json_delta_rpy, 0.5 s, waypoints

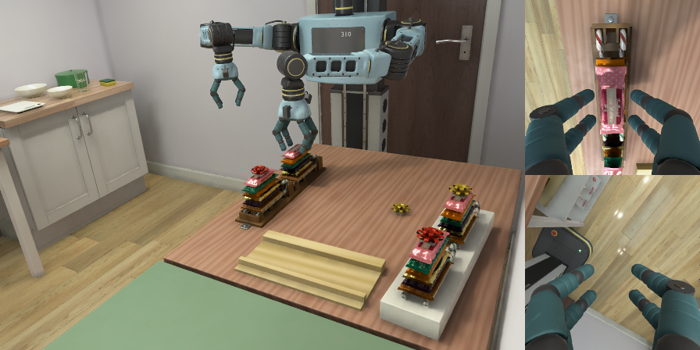R 418 -272 170, 0 0 -100, 61 -79 -1, 44, tips 19 -30 131, 19 31 132, -19 29 131, -19 -29 131. L 581 64 114, 0 0 -100, 4 100 0, 43, tips 18 29 131, 19 -30 131, -19 -29 131, -19 29 131. Base. Camera 1586 605 544, -76 -50 -41, -52 85 -8

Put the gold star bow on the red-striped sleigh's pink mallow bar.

{"right": {"position": {"x": -0.1, "y": -0.1, "z": 0.0}, "grip": 0.39, "thumb": {"thumb_x": 0.0, "thumb_y": -0.2, "thumb_z": 0.0}, "index": {"index_x": 0.0, "index_y": -0.5, "index_z": -0.2}, "middle": {"middle_x": 0.0, "middle_y": 0.4, "middle_z": 0.1}, "ring": {"ring_x": 0.0, "ring_y": 0.3, "ring_z": 0.0}}, "left": {"position": {"x": -0.2, "y": -0.2, "z": 33.4}, "thumb": {"thumb_x": 0.0, "thumb_y": -0.6, "thumb_z": -0.6}, "index": {"index_x": 0.0, "index_y": -0.5, "index_z": 0.0}, "middle": {"middle_x": 0.0, "middle_y": 0.2, "middle_z": 0.0}}, "base": {"forward": 0.1, "left": -0.1, "turn_left": 0.0}}
